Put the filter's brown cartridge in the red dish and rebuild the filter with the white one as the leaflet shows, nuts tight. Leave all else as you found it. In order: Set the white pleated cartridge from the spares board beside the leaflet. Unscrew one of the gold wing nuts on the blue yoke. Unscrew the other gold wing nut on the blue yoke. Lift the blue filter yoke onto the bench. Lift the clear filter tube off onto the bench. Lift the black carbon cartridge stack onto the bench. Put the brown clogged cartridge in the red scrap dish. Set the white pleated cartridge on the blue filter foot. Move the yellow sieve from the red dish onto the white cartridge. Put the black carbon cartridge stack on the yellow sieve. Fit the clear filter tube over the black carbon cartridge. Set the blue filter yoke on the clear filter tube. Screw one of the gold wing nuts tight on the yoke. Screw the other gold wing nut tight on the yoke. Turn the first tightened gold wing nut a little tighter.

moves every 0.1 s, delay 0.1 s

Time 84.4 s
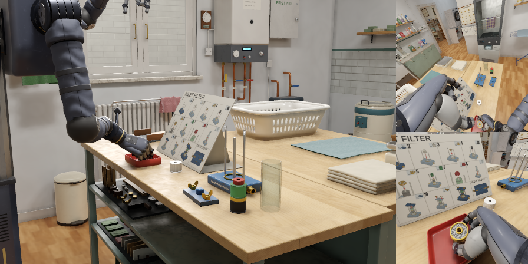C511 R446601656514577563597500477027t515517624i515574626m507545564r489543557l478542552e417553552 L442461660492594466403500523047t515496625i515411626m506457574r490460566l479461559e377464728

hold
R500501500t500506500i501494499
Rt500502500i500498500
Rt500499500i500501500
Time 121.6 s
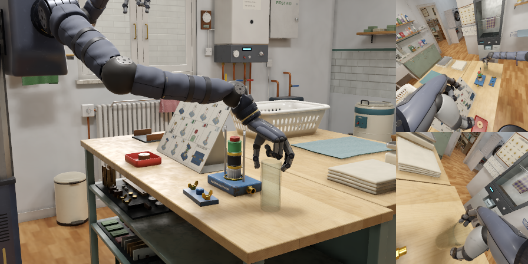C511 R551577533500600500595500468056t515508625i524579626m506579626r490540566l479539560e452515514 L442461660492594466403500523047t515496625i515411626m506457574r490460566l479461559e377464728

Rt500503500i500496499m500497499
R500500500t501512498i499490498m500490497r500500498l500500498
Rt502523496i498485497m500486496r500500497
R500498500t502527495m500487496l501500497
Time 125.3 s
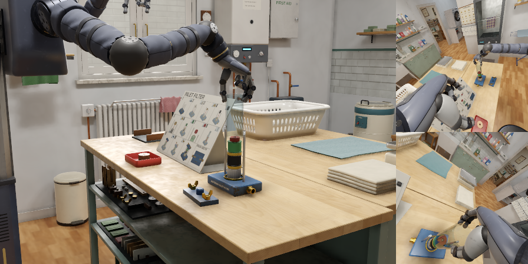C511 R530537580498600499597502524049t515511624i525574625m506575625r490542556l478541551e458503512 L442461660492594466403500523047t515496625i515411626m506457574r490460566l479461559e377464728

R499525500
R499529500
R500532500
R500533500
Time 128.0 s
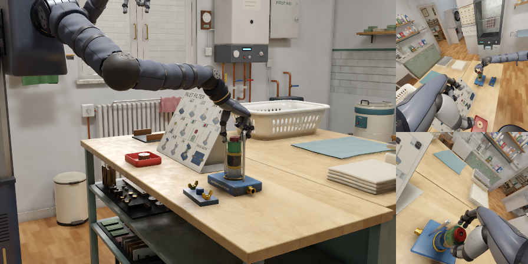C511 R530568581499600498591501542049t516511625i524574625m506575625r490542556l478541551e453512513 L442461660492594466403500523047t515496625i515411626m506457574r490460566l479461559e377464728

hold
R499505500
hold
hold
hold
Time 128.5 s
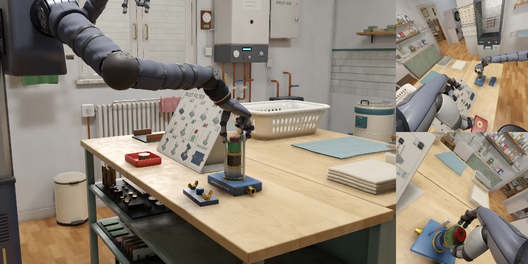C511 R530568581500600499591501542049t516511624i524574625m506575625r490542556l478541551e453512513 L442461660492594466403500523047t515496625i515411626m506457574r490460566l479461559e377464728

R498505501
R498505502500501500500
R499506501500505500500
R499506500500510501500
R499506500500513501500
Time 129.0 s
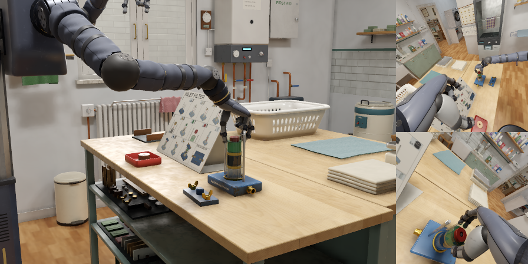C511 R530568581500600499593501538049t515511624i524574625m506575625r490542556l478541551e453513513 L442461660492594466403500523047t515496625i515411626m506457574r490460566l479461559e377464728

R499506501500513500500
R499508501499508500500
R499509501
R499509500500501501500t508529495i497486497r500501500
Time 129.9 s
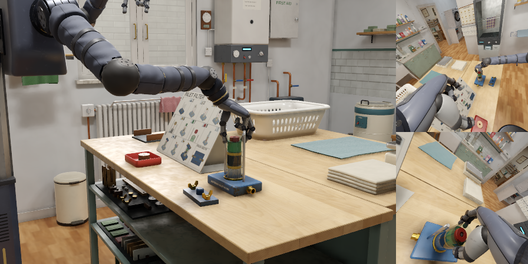C511 R530568581499600499597501524049t511511624i524574625m506575625r490543556l478541551e452516515 L442461660492594466403500523047t515496625i515411626m506457574r490460566l479461559e377464728

R500509500500500501500
R500510500500495501500
R499510501500490500500t510530495
R499510501500488500500
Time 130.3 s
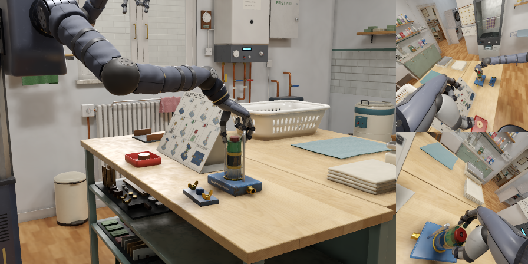C511 R530568581499600499596501528049t513510624i524574625m506575625r490543556l478541551e453515515 L442461660492594466403500523047t515496625i515411626m506457574r490460566l479461559e377464728

R499510501500489501500
R499512501500493501500
R499514501t502530495m500488497
Rt498530495i499486497m500487496
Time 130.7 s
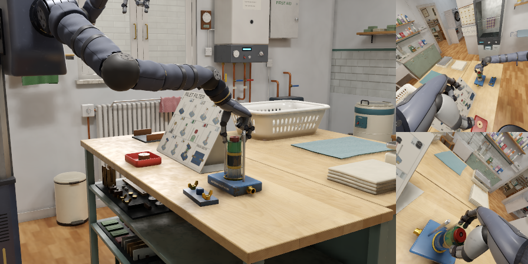C511 R530568581500600499591501542049t519510624i523574625m506573625r490543556l478541551e453512513 L442461660492594466403500523047t515496625i515411626m506457574r490460566l479461559e377464728

R502501500500500500500
hold
hold
hold
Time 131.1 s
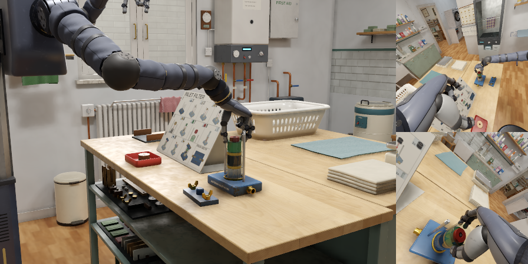C511 R531568581500600499590501543049t517510624i524574625m505574625r490543556l478541551e453512513 L442461660492594466403500523047t515496625i515411626m506457574r490460566l479461559e377464728

Rt502530495
hold
hold
R501502500
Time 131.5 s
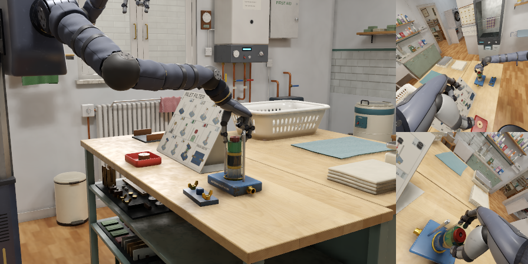C511 R531568581500600499590501543049t517510624i524574625m505574625r490543556l478541551e453512513 L442461660492594466403500523047t515496625i515411626m506457574r490460566l479461559e377464728

R499503499
R499503498500504500500
R500503499500510500500
R501503500500513500500
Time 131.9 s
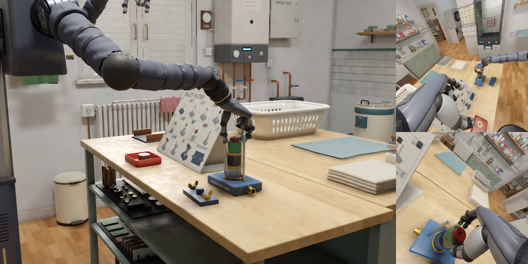C511 R530568580500600499592501539049t517510624i524574625m505574625r490543556l478541551e453513513 L442461660492594466403500523047t515496625i515411626m506457574r490460566l479461559e377464728

R501503500500513500500t504530495
R500504499500510500500
R500506500t507530495
R500507500
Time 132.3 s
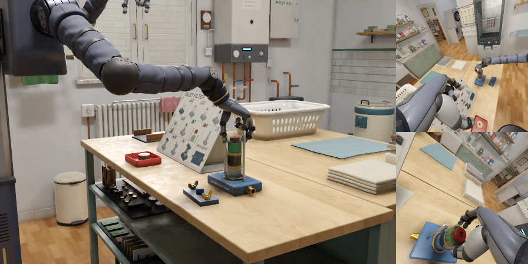C511 R530568580500600499597500525049t515510624i524574625m506574625r490543556l478541551e452515515 L442461660492594466403500523047t515496625i515411626m506457574r490460566l479461559e377464728

hold
hold
hold
R500495500
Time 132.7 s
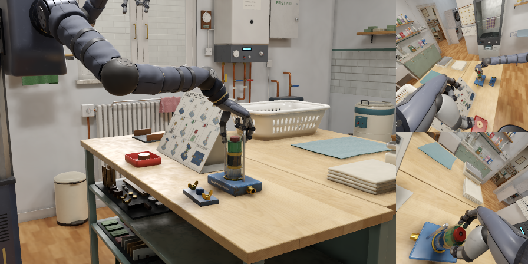C511 R530568580500600499597500525049t516510624i524574625m506574625r490543556l478541551e452516515 L442461660492594466403500523047t515496625i515411626m506457574r490460566l479461559e377464728

R500483500t507530495
R502467501
R501457500t501530495i498485497
R499453500
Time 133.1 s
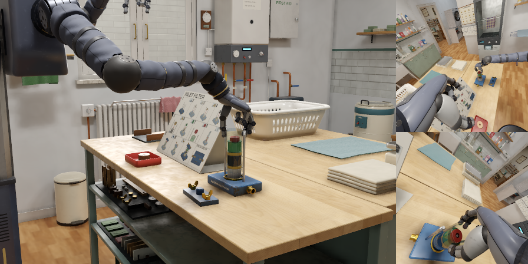C511 R531562580500600499597501524049t522510624i524574625m505573625r490543556l478541551e453513514 L443461660492594466403500523047t515496625i515411626m506457574r490460566l479461559e377464728

R499454500t498530495m500489497
R500459500
R501465500
R501473500
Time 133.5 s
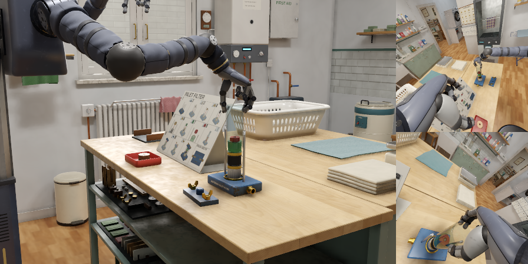C511 R530542580500600499597500524049t522510624i523574625m505573625r490543556l478541551e457506512 L442461660492594466403500523047t515496625i515411626m506457574r490460566l479461559e377464728

R500482500t498529495m501488496
R499491500
hold
hold
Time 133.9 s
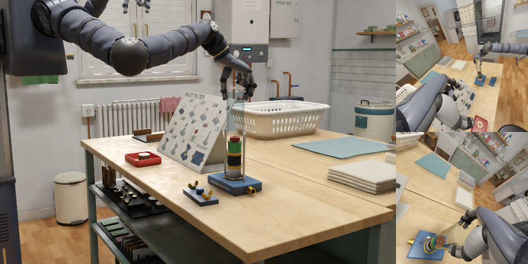C511 R531534580500600499597500524049t520510624i524574625m506573625r490543556l478541551e458503512 L442461660492594466403500523047t515496625i515411626m506457574r490460566l479461559e377464728

hold
R499500500499500501500
hold
R499504500
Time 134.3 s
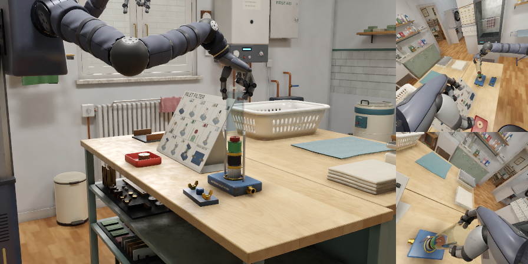C511 R530534580499600498597501524049t520510624i524574625m506573625r490543556l478541551e458503513 L443461660492594466403500523047t515496625i515411626m506457574r490460566l479461559e377464728

R499510500
R499516500
R500520500
R500525499
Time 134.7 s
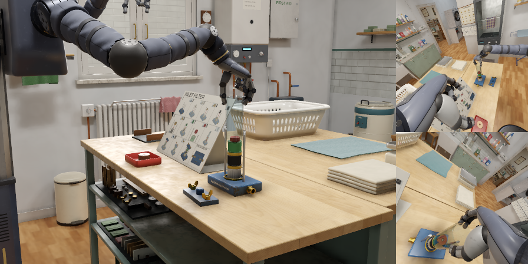C511 R530539580499600498597502524049t520510624i524574625m506573625r490543556l478541551e458504513 L442461660492594466403500523047t515496625i515411626m506457574r490460566l479461559e377464728

R500528499t498529495m500487496
R499531500
R499533501
R500532500
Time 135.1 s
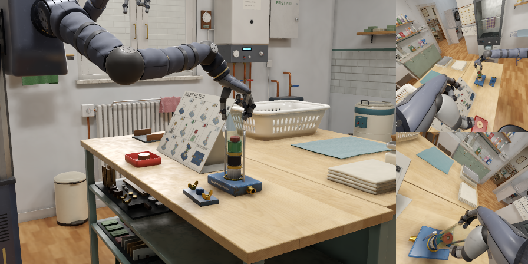C511 R530552580499600498597502524049t518510624i524574625m506574625r490543556l478541551e455508513 L442461660492594466403500523047t515496625i515411626m506457574r490460566l479461559e377464728

R500529500
R500524500
R499519500
R499511500
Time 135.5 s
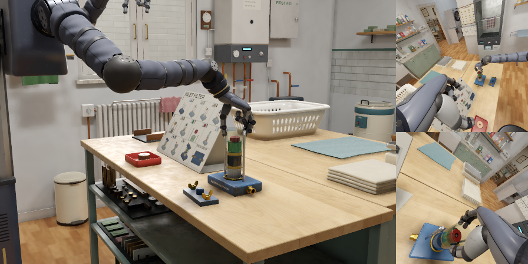C511 R530564580499600498597502524049t518510624i524574625m506574625r490543556l478541551e453514514 L442461660492594466403500523047t515496625i515411626m506457574r490460566l479461559e377464728

R499505500
R500502500
hold
hold
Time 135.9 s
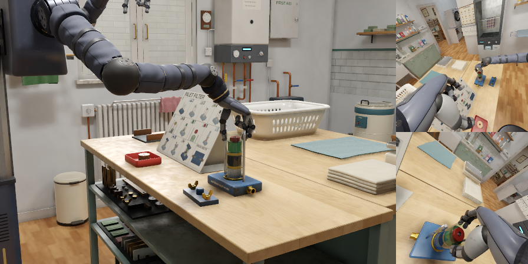C511 R530567580499600498597502524049t518510624i524574625m506574625r490543556l478541551e452515515 L442461660492594466403500523047t515496625i515411626m506457574r490460566l479461559e377464728

Rt501529495m500486495
hold
hold
hold
R499499500
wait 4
R500500502499500501500
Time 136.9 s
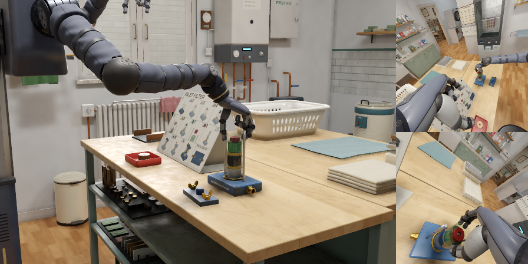C511 R530566580499600498597501524049t518510624i524574625m506574625r490543556l478541551e452515515 L442461660492594466403500523047t515496625i515411626m506457574r490460566l479461559e377464728

R501502502498500501500
R501504501
R500504501500498500500
R499502501500494500500
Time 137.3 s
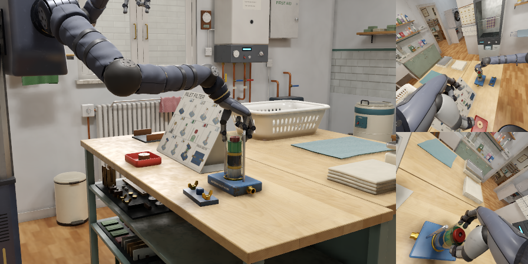C511 R531568580498600496597503524049t518510624i524574625m506574625r490543556l478541551e453516516 L442461660492594466403500523047t515496625i515411626m506457574r490460566l479461559e377464728

R499501500500492500500
R500500499500491500500
R500500500500491500500
R500500501500492500500
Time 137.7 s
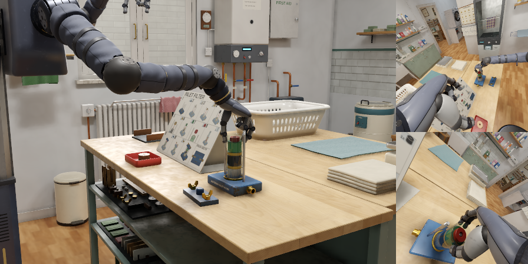C511 R530568580498600496593503537049t518510624i524574625m506574625r490543556l478541551e453514515 L442461660492594466403500523047t515496625i515411626m506457574r490460566l479461559e377464728

R499501500500494500500
R499502500500497500500
R499502500
R500501500
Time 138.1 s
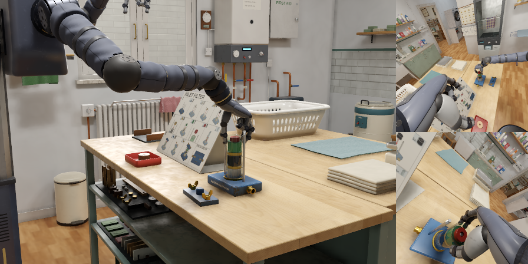C511 R530569581499600496591503542049t518510624i524574625m506574625r490543556l478541551e453514514 L442461660492594466403500523047t515496625i515411626m506457574r490460566l479461559e377464728

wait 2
R500501500t501522497i499489498m500490497
Rt500508500i500496500m500496499
Rt500499500i500501500m500501500
R499499500t500498500i500502500m500502500
R498489499501500499500t500498500i500504500m500504500
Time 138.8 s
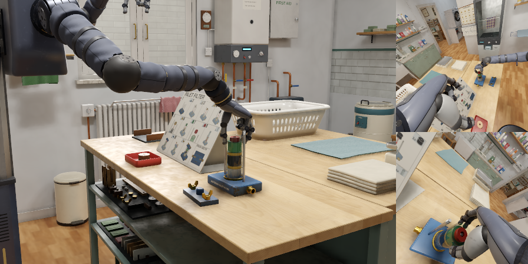C511 R530569581499600496591503542051t518508625i524575626m506574625r490543556l478541551e453514514 L442461660492594466403500523047t515496625i515411626m506457574r490460566l479461559e377464728

R497477498501500498500t500497500i500504500m500504500
R497466499501500498500t498491500i500514500m500515500r500498503l500499501e503480489
R497461499t498484500i500521500m500521500r500498506l501498505
R493462494t498483498i500524499m501526500r500499504
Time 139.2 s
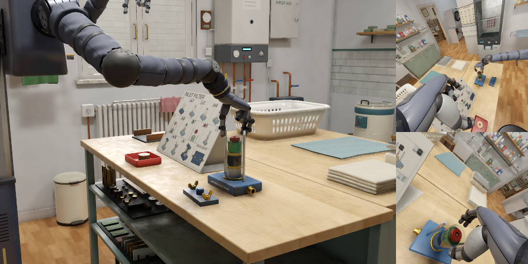C511 R529558580501600497591500542068t518502625i524585626m506585626r490542557l478541552e454506510 L442461660492594466403500523047t515496625i515411626m506457574r490460566l479461559e377464728

R487469488t498489498r500500503
R484482483r500500502l500500502
R484492481l500500502e495445479
R484497482501500501500i500501500r500500502
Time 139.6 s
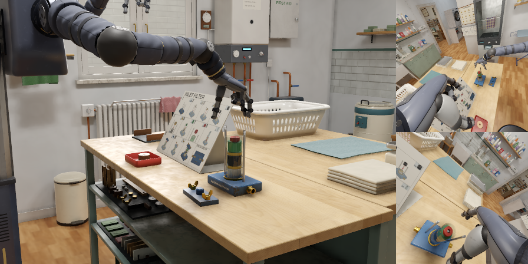C511 R524548575501600497591500542096t515488623i524605624m506606625r490541562l478539557e452488501 L442461660492594466403500523047t515496625i515411626m506457574r490460566l479461559e377464728

R482503481r500500502l500500502e505406499
R478516477501501501500r500500502e502428506
R478527471r500500502
R479538471l501500501
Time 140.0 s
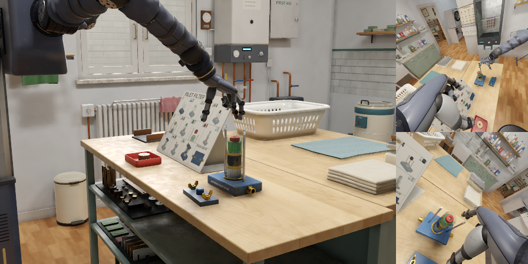C511 R517550567501600498591500542096t515487623i524605625m507607625r490541564l478539559e453462501 L442461660492594466403500523047t515496625i515411626m506457574r490460566l479461559e377464728

R483542473r500499501
R486546477501500501500r500499501
R489547481
R491547485500501500500
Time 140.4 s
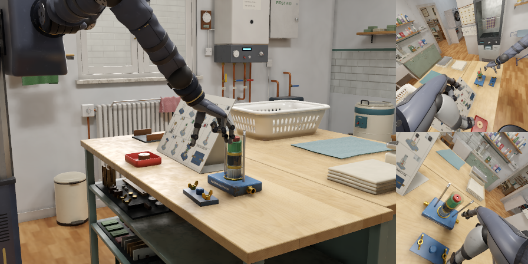C511 R509568555500600499591500541096t515487623i524605625m507607625r490540566l479539560e451465499 L442461660492594466403500523047t515496625i515411626m506457574r490460566l479461559e377464728

R492544488
R494538491
R496530493500500500500
R498521496
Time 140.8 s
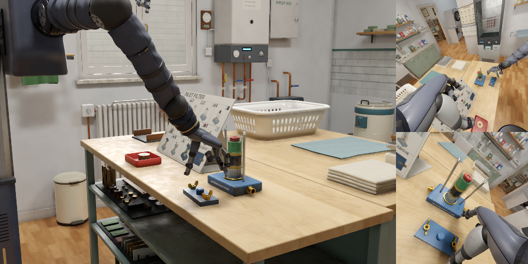C511 R506587550500600500591500541096t515487623i524605625m507607625r490540566l479539560e451478499 L442461660492594466403500523047t515496625i515411626m506457574r490460566l479461559e377464728

R499513498
R500506500
hold
hold
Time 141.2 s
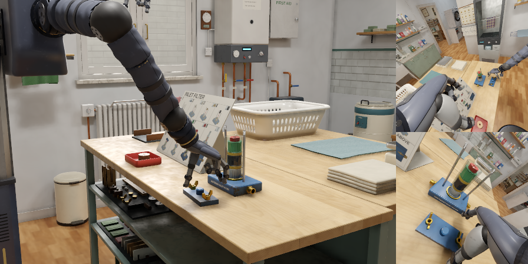C511 R505594548499600500591501541096t515487623i524605625m507607625r490540566l479539560e451484499 L442461660492594466403500523047t515496625i515411626m506457574r490460566l479461559e377464728

hold
hold
R496508508t500503501i500497501m500497500
R493517516t500511502i500489501m500489500
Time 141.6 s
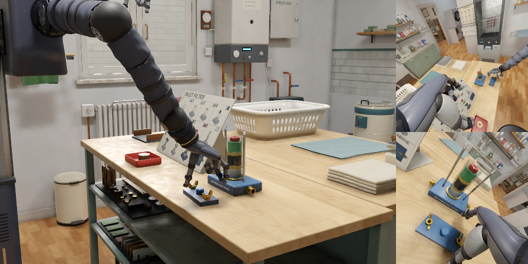C511 R505594549500600500591500541096t515487623i524604625m506607625r490540566l479539560e451484499 L442461660492594466403500523047t515496625i515411626m506457574r490460566l479461559e377464728

R492522517t500512502i500488501m500488500
R494522513t500512501i500491500m500488500
R496519507t500510499i500492499m500488500
R498513502t500508499i500491499m500488500
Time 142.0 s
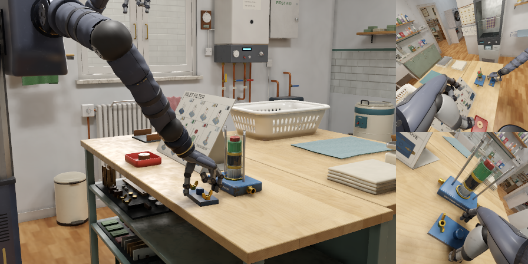C511 R502604555499600500591501541073t515503625i524590626m506591625r490540566l479539560e450496502 L442461660492594466403500523047t515496625i515411626m506457574r490460566l479461559e377464728

R499507500t500510500i500491500m500488500
R500502500t500512500i500489500m500489500
Rt500507500i500498500m500498499r500500499
Rt501514499i499496500m500496499r500500497l500500498
